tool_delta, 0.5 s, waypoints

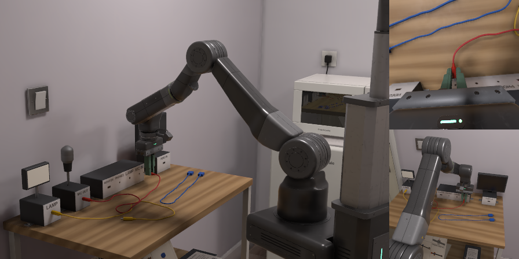R -158 614 1975, 1 100 0, -50 0 -86, 10. Base. Camera 667, 0 22 97, 100 -1 0

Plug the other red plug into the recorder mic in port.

R489500509500499499490 B500500500
